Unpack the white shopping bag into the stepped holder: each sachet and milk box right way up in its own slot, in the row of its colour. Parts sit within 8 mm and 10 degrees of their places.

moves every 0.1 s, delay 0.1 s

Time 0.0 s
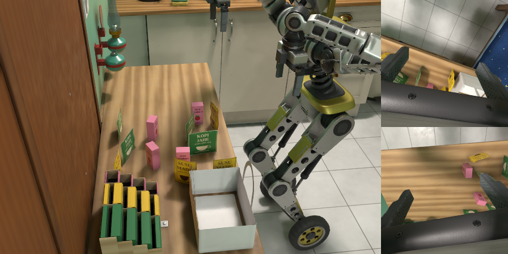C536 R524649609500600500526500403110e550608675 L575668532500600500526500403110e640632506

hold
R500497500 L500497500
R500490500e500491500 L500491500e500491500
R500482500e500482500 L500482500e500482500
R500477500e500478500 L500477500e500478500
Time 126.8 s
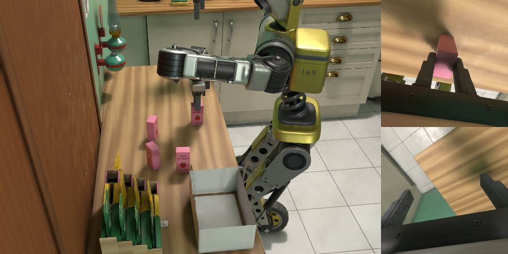C536 R509664677500600500479500402110e576624698 L505721581500600500490500600027e486640517

hold
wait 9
L500487499
L499472496
L496458488500504500500e507475478
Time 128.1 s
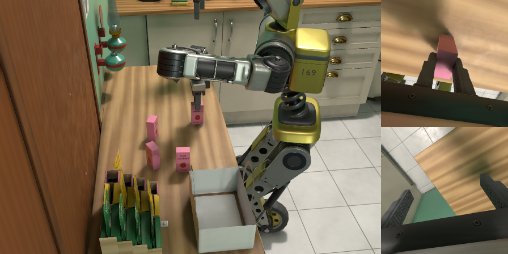C536 R509664677500600500479500402110e576624698 L505717581500600500490500600027e487636515

L492450478500508500500e511473466
L487455464500514500500e515481452
L483467451500520500500e520493441
L480482443500525500500e525505437
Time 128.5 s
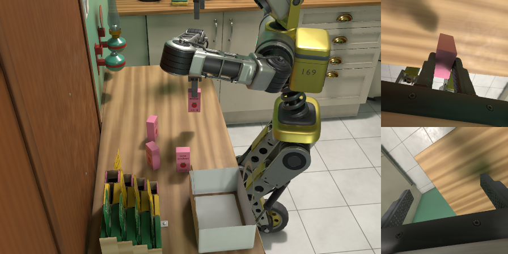C536 R509664678500600500479500402110e576624699 L501697568500600500507500600027e494628494

L479492440500528500500e530513438
L479498439499530500500e534517442
L478502438499531500500e537521449
L478503438499532500500e540521455
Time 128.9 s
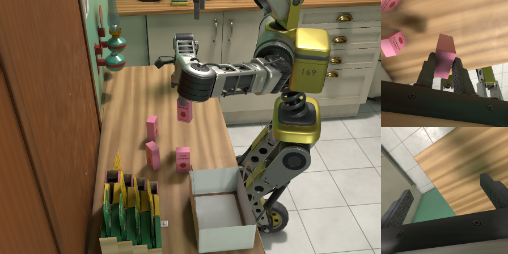C536 R509664677500600500479500402110e576624698 L492694542500600501548499588027e509636468

L478503438499533500500e539520464
L478502438499532501500e538518471
L478502438499531501500
L478502438499530500500
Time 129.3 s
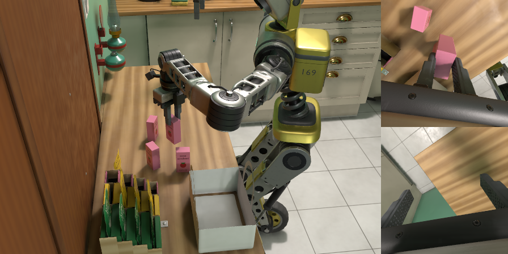C536 R509664677500600500479500402110e576624698 L483695515500600501584499555027e526644454

L477503437499527500500
L478504438499523500500
L479505442499519500500
L483507455499512500500
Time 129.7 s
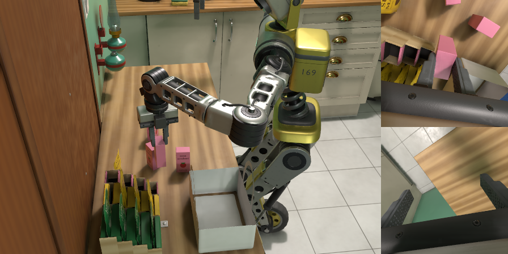C536 R509664677500600500479500402110e576624698 L473696488501600501598499519026e535649450

L488509469499506500500
L494506484
L498502494
L499500499
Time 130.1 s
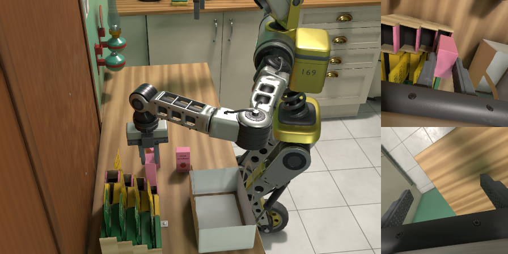C536 R509664677500600500479500402110e576624698 L469699476501600501599499510026e536649450

hold
hold
hold
L500499501
hold
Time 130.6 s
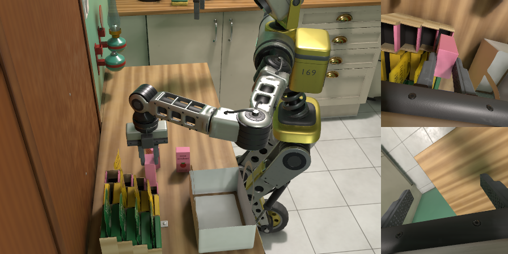C536 R509664677500600500479500402110e576624698 L469699476501600500599499511026e536649450

L500500501
hold
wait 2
L500500500
L500507499500500501500
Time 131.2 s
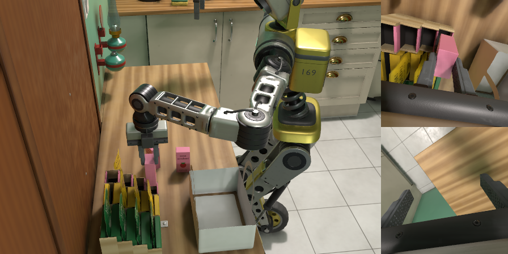C536 R509664677500600500479500402110e576624698 L469699476501600500599499511026e536649450

L499514499
L499517499
L499516500
L500516500
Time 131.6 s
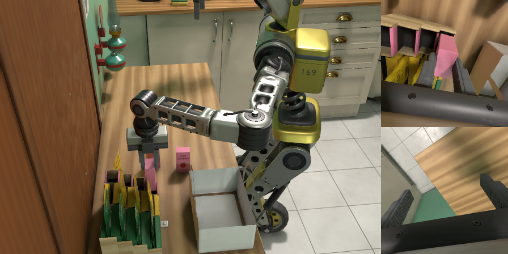C536 R509664677500600500479500402110e576624698 L469705476500600500599500511026e536650450

L500517500
L500517500
L500515500
L500509500
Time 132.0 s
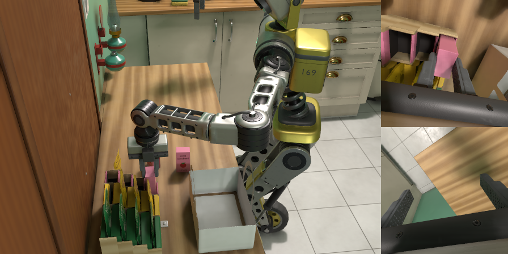C536 R509664677500600500479500402110e576624698 L469713476500600500599500511026e536651450

hold
hold
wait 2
L500500500500500500521
hold
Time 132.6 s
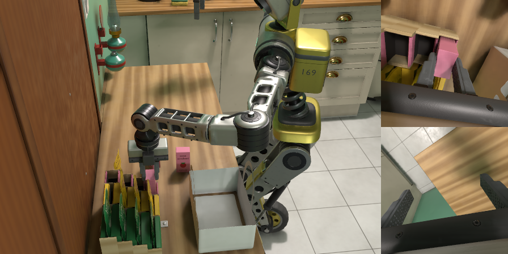C536 R509664677500600500479500402110e576624698 L469714476500600500599500511026e536651450

hold
hold
hold
L501492500
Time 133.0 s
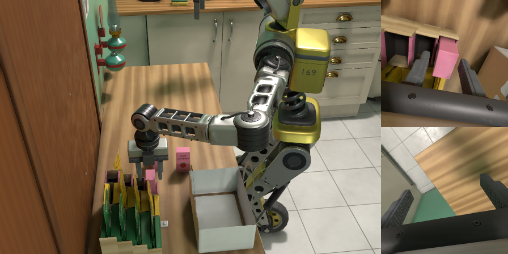C536 R509664677500600500479500402110e576624698 L469714476500600500599500511047e536651450

L501479501500498500500
L503467505500488500500
L508459512500475500500
L513464520500467500500
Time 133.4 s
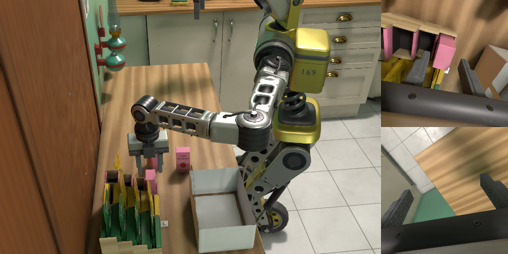C536 R509664677500600500479500402110e576624698 L470703478500600500597500524047e537650450

L517478526500464499500
L520493530500462499500
L520505530500462500500
L520513529500462500500
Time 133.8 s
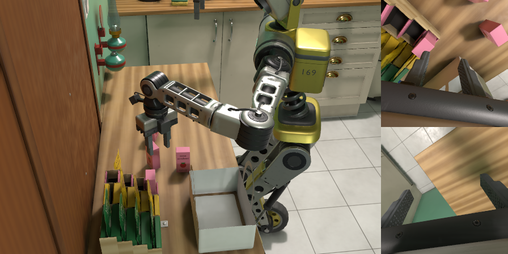C536 R509664677500600500479500402110e576624698 L478695490500600500570500571047e537650449

L519518529500462499500
L519521531501462500500
Re501500500 L521524534501463500500e492497503
L521523532501472500500
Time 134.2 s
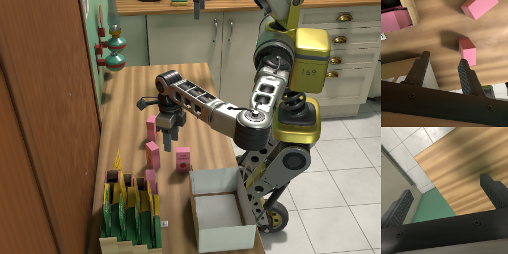C536 R509664677500600500479500402110e576624698 L487704503500600500520500598047e535649450

L517518526500484500500
L511512516500493499500
L504505506
L501501501
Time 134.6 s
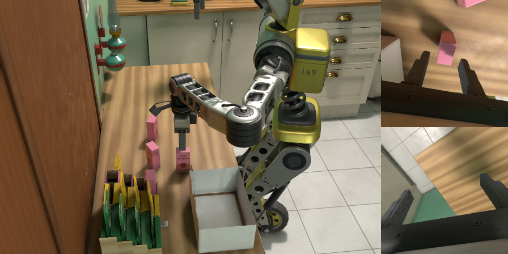C536 R509664677500600500479500402110e576624698 L493711513500600500498500600047e531649452

hold
hold
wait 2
L499500499
hold
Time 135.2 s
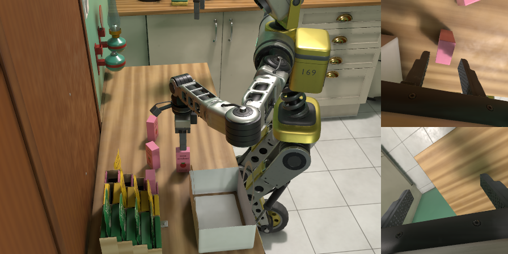C536 R509664677500600500479500402110e576624698 L493711513501600500498500600047e531649452

hold
L500501500500499500497
L500505500500499501496
L501510501500499501500
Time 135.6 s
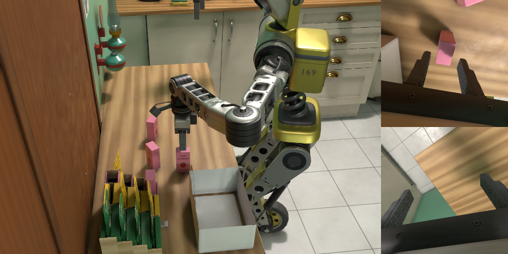C536 R509664677500600500479500402110e576624698 L493712513500600500497500600043e531649452

L501515501500499500497
L500518501
L499517500500499500497
L500513500
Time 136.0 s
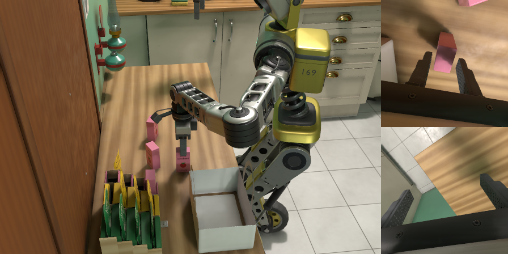C536 R509664677500600500479500402110e576624698 L493719513500600500496500600037e529650452

L500507500500500500497
L500502500
L500500500501500500497
hold
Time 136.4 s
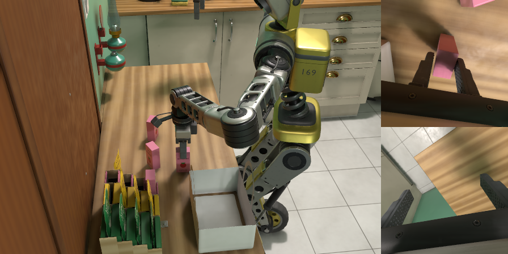C536 R509664677500600500479500402110e576624698 L493721513500600500496500600031e529650452

L500499500500500501497
hold
L500500500500500500497
L500500500
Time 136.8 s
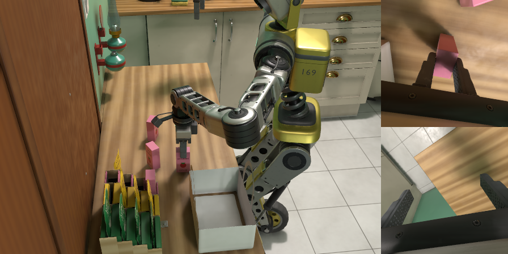C536 R509664677500600500479500402110e576624698 L493721513499600500496500600026e530650452

hold
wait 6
L500487500
L499473500500501500500
L495458497500506500500
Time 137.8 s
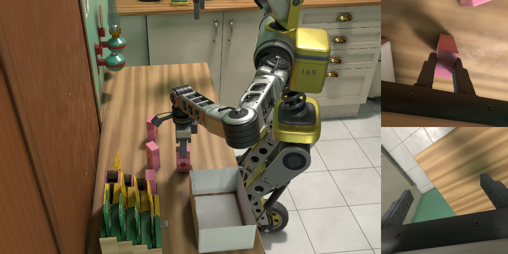C536 R509664677500600500479500402110e576624698 L493717513500600500496500600026e531650452

L491448495500512500500
L483448490499523500500
L475455486499532500500
L468469483500536499500e491489505
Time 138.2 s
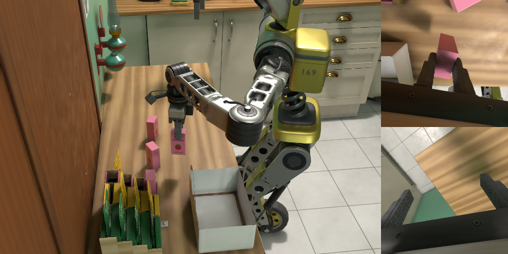C536 R509664677500600500479500402110e576624698 L487695509499600500523500597026e530646452

L464482480500537499500e490491505
L463491478499537500500e489493506
L463497477499537501500
L464500473500537501500
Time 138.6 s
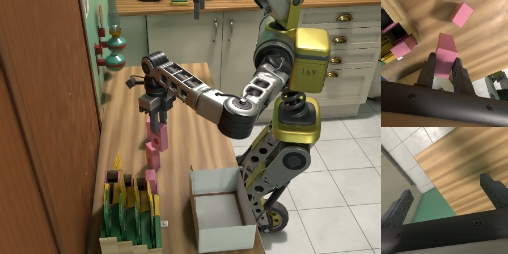C536 R509664677500600500479500402110e576624698 L471688500501600500571500571026e525643455

L468501466500536500500
L479502457500535501500
L491504452500532501500
L499511461499521501500
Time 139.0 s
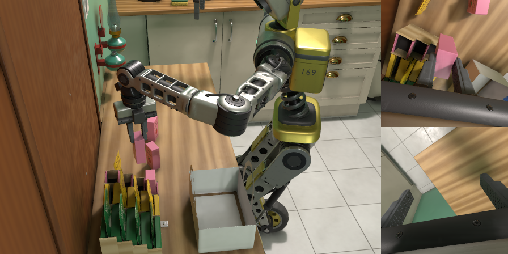C536 R509664677500600500479500402110e576624698 L460688484500600501597500524026e526644454

L501516478499510500500
L501512491
hold
L500500500500500501500
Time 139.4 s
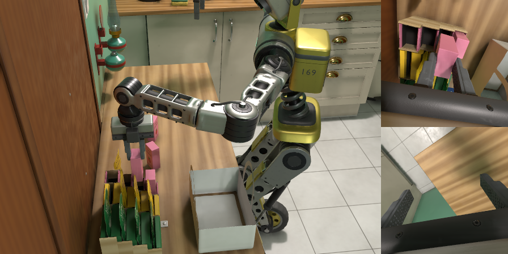C536 R509664677500600500479500402110e576624698 L460694475500600500599500510026e528646453

hold
hold
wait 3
L500499501
hold
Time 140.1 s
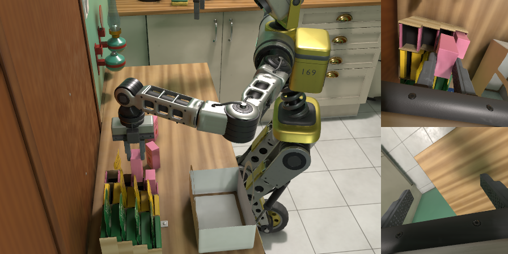C536 R509664677500600500479500402110e576624698 L460694475500600500599500510026e528646453

hold
hold
L500501500
L500508499
L500515499
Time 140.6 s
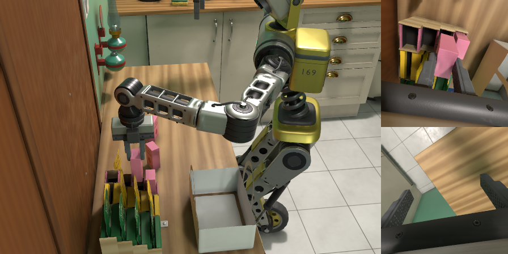C536 R509664677500600500479500402110e576624698 L460695475500600500599500510026e528646453

L500517499
L500517500
L500517500
L500517500
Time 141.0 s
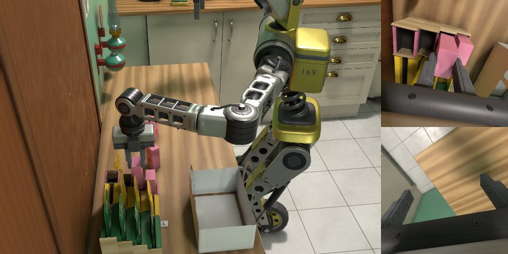C536 R509664677500600500479500402110e576624698 L460703475500600500599500510026e529648453

L500517500
L500515500
L500508500
L500502500
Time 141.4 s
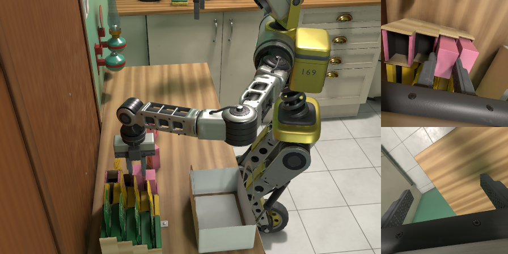C536 R509664677500600500479500402110e576624698 L460709475500600500599500510026e529649453

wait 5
L500500500500500500522
hold
hold
hold
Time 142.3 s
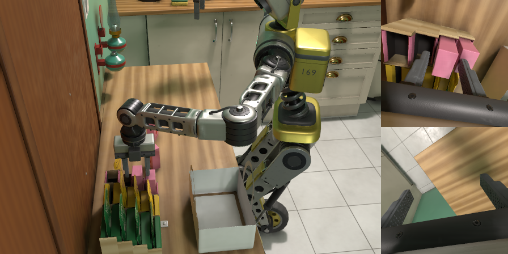C536 R509664677500600500479500402110e576624698 L460709475500600500599500510048e529649453

L500499501
L500489505
L501479512
L502482532500503500500e491490506
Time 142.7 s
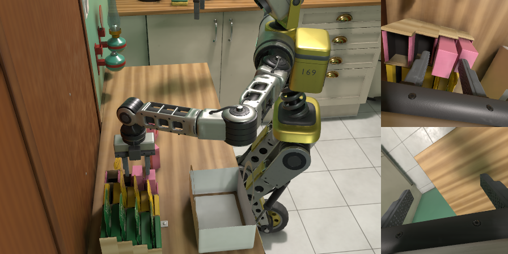C536 R509664677500600500479500402110e576624698 L460706476500600500599500510048e528648453

L503493553500506499500e482489510
L503501563500507500500
L504507566500509500500
L503509566500510500500
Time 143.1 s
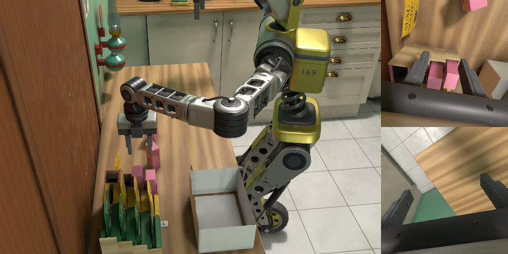C536 R509664677500600500479500402110e576624698 L461703500500600500600500501048e518644459

L503509566500510500500
L504508566500510500500
L504508566501510500500e465494539
L503508565501509500500
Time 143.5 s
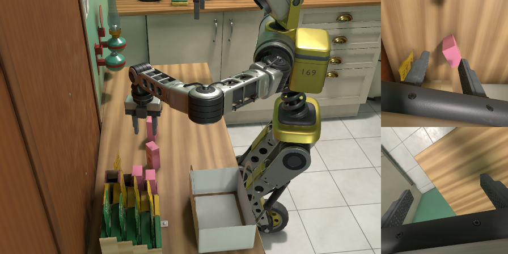C536 R509664677500600500479500402110e576624698 L463707529500600499599500485048e502642474

L503508562501507500500
L503506551501504500500
L502504537500502500500
L501502519
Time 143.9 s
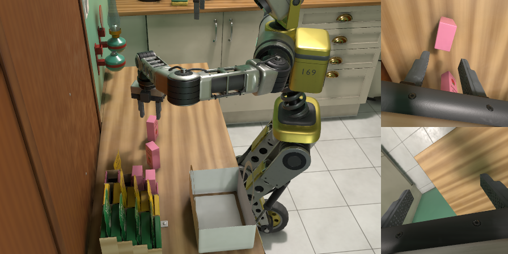C536 R509664678500600500479500402110e576624698 L464710554500600500597500477048e492642491

L500501506
L499500500501500500500
hold
L500500499500500500497
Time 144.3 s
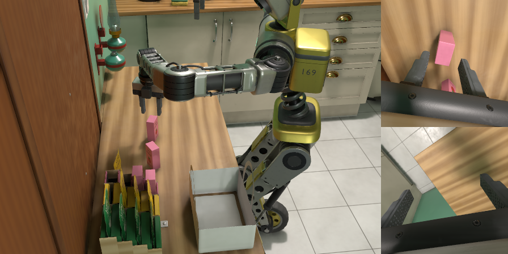C536 R509664677500600500479500402110e576624698 L464711557500600500597500476048e491643492

L500504499500500500496
L500510499
L500516499501500500497
L499519499
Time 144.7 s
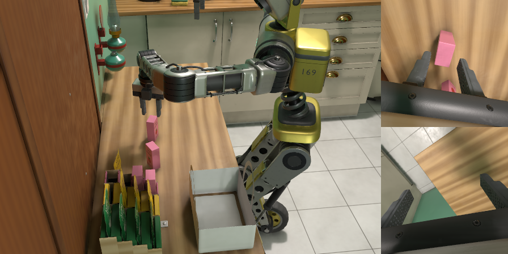C536 R509664677500600500479500402110e576624698 L464714557500600500597500476041e491645492

L500517499500500500497
L500513500
L500507500500500500497
L500502500
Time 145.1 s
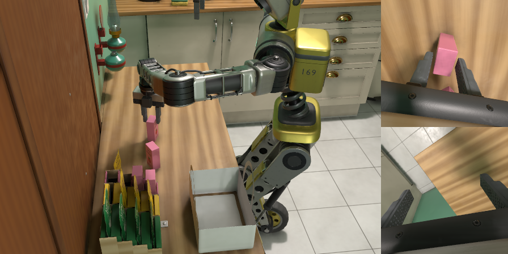C536 R509664677500600500479500402110e576624698 L464720557500600500597500476035e491647492

L500500500500500500497
hold
L500500500500500500497
hold
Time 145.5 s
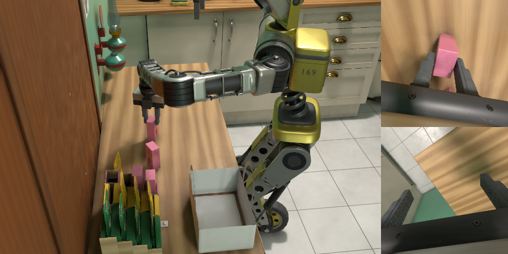C536 R509664677500600500479500402110e576624698 L464721557500600500597500476029e491647492

L500500500500500500497
hold
hold
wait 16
L500487500e501491499
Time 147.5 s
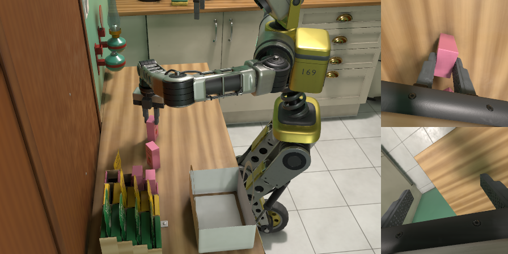C536 R509664677500600500479500402110e576624698 L464721557500600500597500476027e491647492

L500472500e502482499
L499456497500499501500e505479494
L498445492500498500500e508479489
L495442481500496500500e512478483
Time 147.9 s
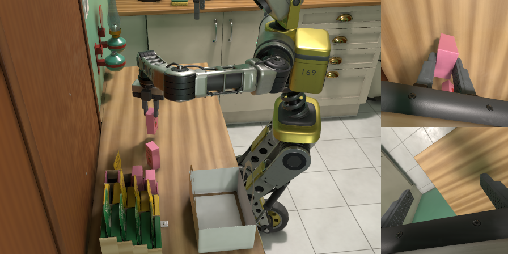C536 R509664678500600500479500402110e576624698 L464706556500600500597500477027e493639489

L493448469500495500500e515480479
L490460456500494500500
L487473446500493500500
L486486440499492500500
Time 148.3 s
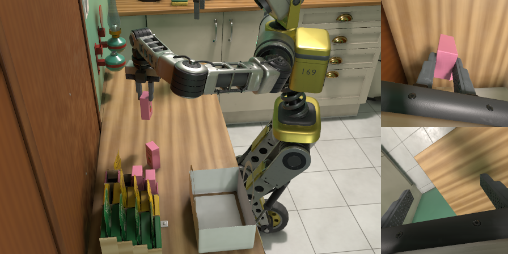C536 R509664677500600500479500402110e576624698 L460686540499600501599501485027e501634477

L486494439499492500500
L485498438500492500500
L485500437500492500500
L488502437499492500500e517505483
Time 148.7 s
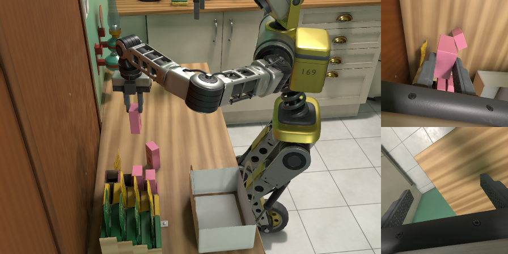C536 R509664677500600500479500402110e576624699 L453683512500600501600500498027e511638466

L490502438499493500500e517504485
L494503439499494500500e517506486
L499507442499495500500
L502511456500497500500
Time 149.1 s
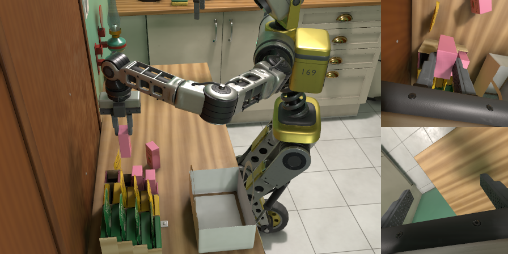C536 R509664677500600500479500402110e576624698 L450684485500600500600500508027e518640460

L502512472500498500500
L501508486
hold
hold
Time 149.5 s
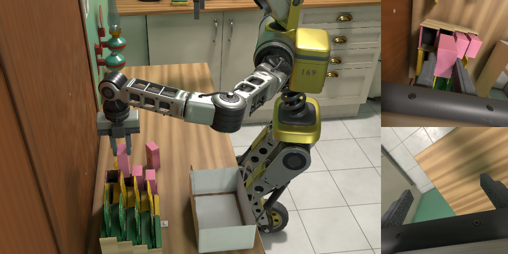C536 R509664677500600500479500402110e576624698 L451689474500600500599500511027e521642458

hold
hold
L499507501
L499514501499500501500
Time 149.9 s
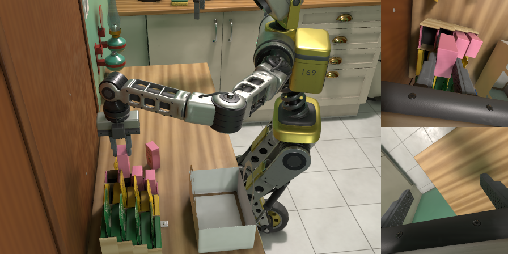C536 R509664677500600500479500402110e576624698 L451689474500600500599500511027e521643458

L499517500
L499517500
L500517500
L500517500
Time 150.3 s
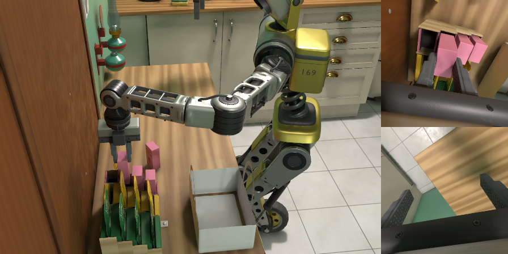C536 R509664677500600500479500402110e576624698 L450697474499600499599501511027e521645457

L500517500
L500515500
L500508500
L500502500
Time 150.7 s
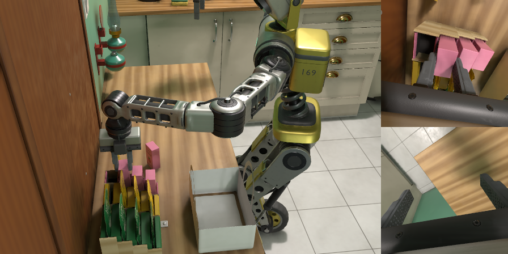C536 R509664677500600500479500402110e576624698 L450704474499600499599501511027e521646457

hold
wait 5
L500500501500500500521
hold
hold
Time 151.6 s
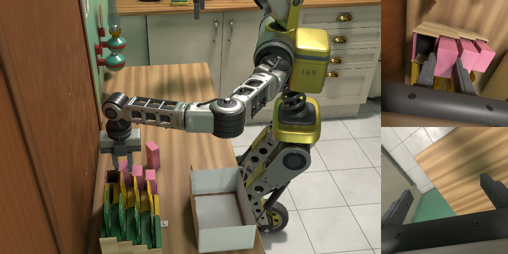C536 R509664677500600500479500402110e576624698 L450704474499600499599501511046e521646457

hold
L501495500
L501483501
L504480511501497500500
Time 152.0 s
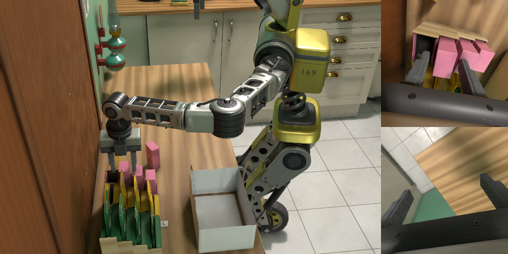C536 R509664677500600500479500402110e576624698 L451702474499600499599501511048e521645457

L512493532501490500500
L519508549500484499500e499497501
L521516556500480499500
L522519558501479500500
